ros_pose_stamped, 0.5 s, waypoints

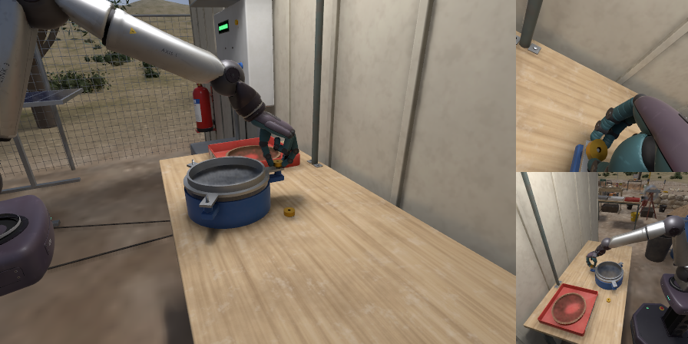R 664 -121 901, -1 2 -100, 88 -48 -1, 17, tips 13 30 124, 24 62 126, 6 62 125, -10 42 56, -22 42 51. Base. Camera 243 -674 1162, 50 77 -39, 83 -56 -4
pose: {position: {x: 0.6644, y: -0.1213, z: 0.9009}, orientation: {x: -0.860, y: -0.509, z: -0.002, w: 0.009}}
gripper: {position: 0.0173}
thumb: {thumb_x: 0.0133, thumb_y: 0.0296, thumb_z: 0.1242}
index: {index_x: 0.0240, index_y: 0.0618, index_z: 0.1258}
middle: {middle_x: 0.0057, middle_y: 0.0618, middle_z: 0.1248}
ring: {ring_x: -0.0100, ring_y: 0.0418, ring_z: 0.0565}
little: {little_x: -0.0217, little_y: 0.0417, little_z: 0.0513}
base: {forward: 0.0000, left: 0.0000, turn_left: 0.000}

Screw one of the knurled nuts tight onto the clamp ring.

pose: {position: {x: 0.6666, y: -0.1193, z: 0.9013}, orientation: {x: -0.999, y: 0.054, z: -0.001, w: -0.003}}
gripper: {position: 0.0025}
thumb: {thumb_x: 0.0184, thumb_y: 0.0525, thumb_z: 0.1165}
index: {index_x: 0.0216, index_y: 0.0500, index_z: 0.1221}
middle: {middle_x: 0.0053, middle_y: 0.0535, middle_z: 0.1209}
ring: {ring_x: -0.0100, ring_y: 0.0437, ring_z: 0.0555}
little: {little_x: -0.0213, little_y: 0.0417, little_z: 0.0511}
